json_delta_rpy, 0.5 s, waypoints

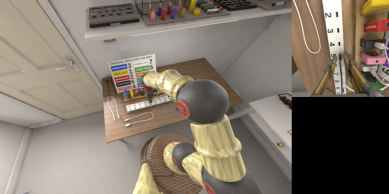R 460 157 70, 2 -11 -99, 97 25 -1, 27. Base. Camera 42 194 821, 51 0 -86, 1 -100 0

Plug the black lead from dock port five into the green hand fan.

{"arm": {"position": {"x": -14.3, "y": 55.2, "z": 24.3}}, "base": {"forward": 0.0, "left": -0.1, "turn_left": 0.0}}
